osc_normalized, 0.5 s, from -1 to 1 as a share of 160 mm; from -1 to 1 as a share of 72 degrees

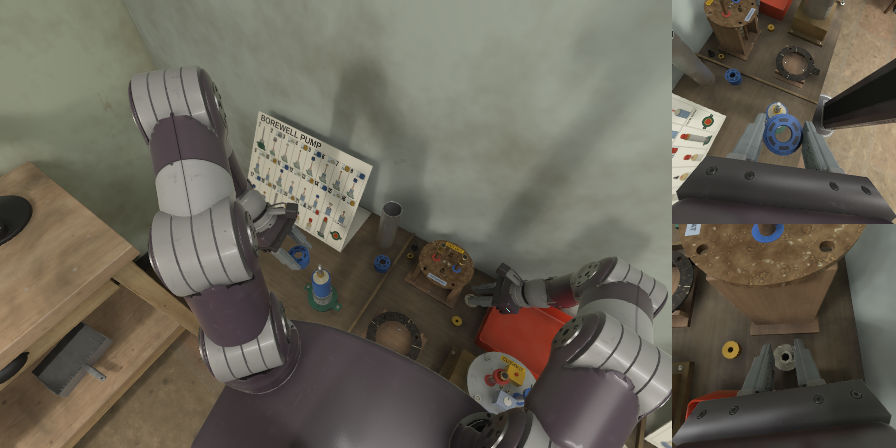R 484 -211 44, 4 59 -81, 100 -6 1, 29. L 296 254 261, 1 -59 -81, -100 -2 1, 50. Base. Head 24 56. Camera 8 29 924, 51 23 -83, 41 -91 0

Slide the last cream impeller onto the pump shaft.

[-0.005, 0.011, -0.049, 0.000, 0.000, 0.000, 0.37, 0.021, -0.078, -0.008, 0.000, 0.000, 0.000, 0.00, 0.000, 0.000, 0.000, 0.000, 0.000]
